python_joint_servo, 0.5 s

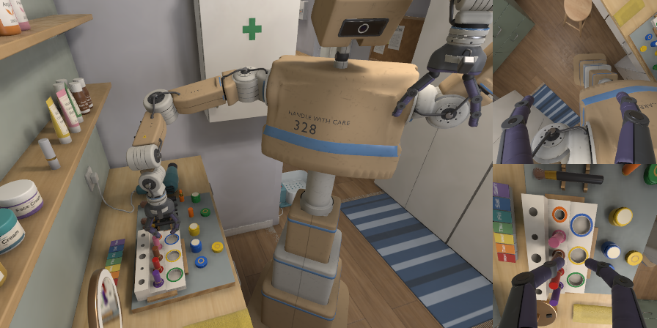R joints 70 61 -94 86 -67 -8 -18, 349 -459 920, 0 0 -100, -66 75 0, 31, tips 0 -24 146, 0 23 146. L joints -2 147 71 125 -75 78 -90, 169 226 1387, 0 0 -100, 0 -100 0, 126, tips 0 75 146, 0 -74 147. Torso joints 651. Base. Camera 844 52 1620, -78 -32 -54, -38 93 -1
right.servo_j([1.222, 1.069, -1.644, 1.495, -1.173, -0.144, -0.318])
right.gripper.move(0.031)
right.move_thumb(0.000, -0.024, 0.146)
right.move_index(0.000, 0.023, 0.146)
left.servo_j([-0.031, 2.557, 1.240, 2.177, -1.303, 1.353, -1.578])
left.gripper.move(0.126)
left.move_thumb(0.000, 0.075, 0.146)
left.move_index(0.000, -0.074, 0.147)
torso.move(0.651)
base.move(0.000, 0.000, 0.000)

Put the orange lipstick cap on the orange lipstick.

right.servo_j([1.051, 1.434, -1.642, 1.928, -1.036, -0.261, -0.114])
right.move_index(0.000, 0.024, 0.146)
left.servo_j([-0.033, 2.559, 1.238, 2.175, -1.304, 1.350, -1.581])
